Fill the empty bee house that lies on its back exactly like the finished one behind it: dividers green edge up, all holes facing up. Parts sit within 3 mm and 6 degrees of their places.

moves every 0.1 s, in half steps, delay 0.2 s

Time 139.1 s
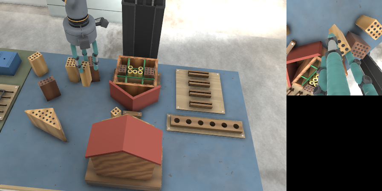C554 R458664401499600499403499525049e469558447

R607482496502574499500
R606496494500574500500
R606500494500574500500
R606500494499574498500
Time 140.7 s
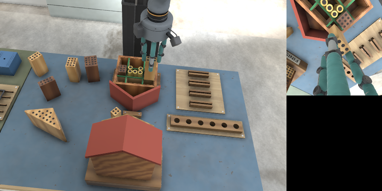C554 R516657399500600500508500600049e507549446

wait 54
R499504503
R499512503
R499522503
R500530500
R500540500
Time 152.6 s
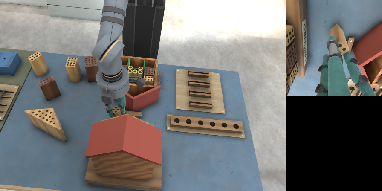C554 R487684361506600494428508569038e489592421

R501404575502544499500
R501420600502558499500
R502442612504568498500
R505468615504572498500
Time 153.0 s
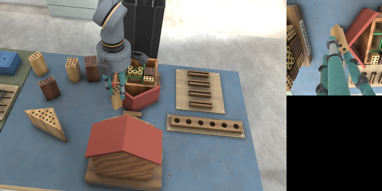C554 R487663373504599491447510584038e488570431

R503488616504572498500
R501500591504554498500
R500502556504534500500
R501502523504516500500
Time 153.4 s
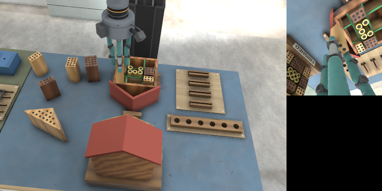C554 R487657397500599489497511599038e488549450

R502502506
hold
R498500501
hold
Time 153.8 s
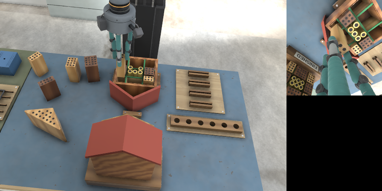C554 R488657402499600491507509599038e488546454

hold
hold
hold
hold
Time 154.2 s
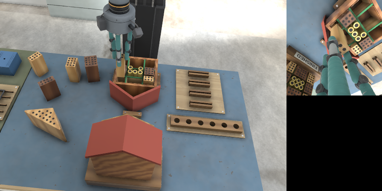C554 R487657402499600491507509599038e488546454

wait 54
R501506502499502498500
R501512502
R499522503
R498530501
R500540500
R500550500
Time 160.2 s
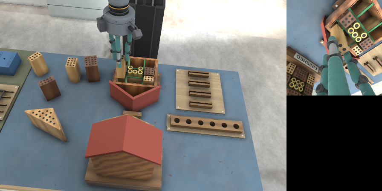C554 R487660403500600491508509599038e488547453

R500556500
R500558500
R500558500
R500556500
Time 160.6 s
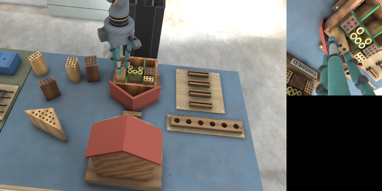C554 R487671402500600491508509599038e487552447

R500548500
R500536500
R498522501
R499514503500500500510
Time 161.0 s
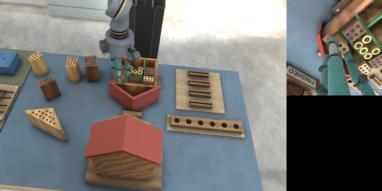C554 R487683402500600491508509599038e487560440

hold
R500502500
hold
R500502500
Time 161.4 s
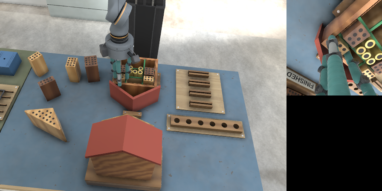C554 R487687403500600491508509599045e487562438

hold
R500500500
R500498500
R500486500
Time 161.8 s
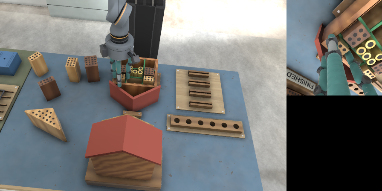C554 R487687402500600491508509599048e487562438

R500474500
R494464502500496500500
R485464506500488500500
R460478514501470502500
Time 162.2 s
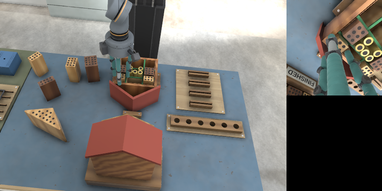C554 R487683402500600491507509599048e487560440

R436494523503450503506
R418500528504436505500
R409502532502430506500
R407502532502426506500
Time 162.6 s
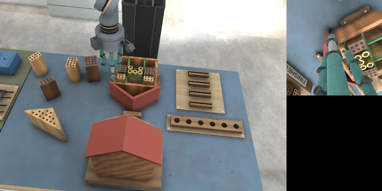C554 R477679406501600492479508597049e481557444

R405504533502426506500
R405504533502426506500
R407504532502426504500
R405506533502426504500
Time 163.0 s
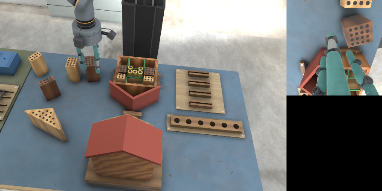C554 R455680413500600494430505571054e466558450

R405506533502426504500
R407506532502426504500
R407506532502426506500
R407504532503426503500
